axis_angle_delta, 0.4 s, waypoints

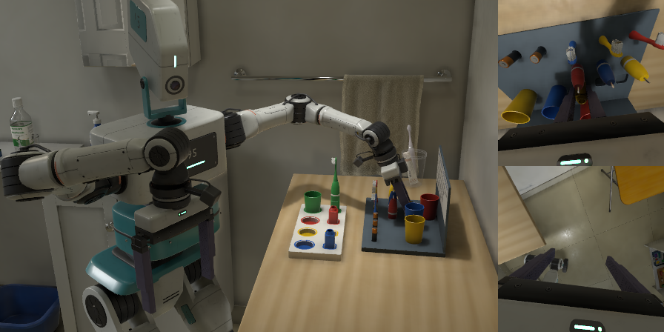R 497 -353 250, 0 0 -100, 0 -100 0, 128. L 455 592 44, 35 20 -91, -49 87 0, 26. Base. Camera 1215 -937 816, -64 69 -35, 74 67 -4

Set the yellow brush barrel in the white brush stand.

left position: 0.0 0.0 2.2; gripper: 1.8
base: 0.0 0.0 0.0
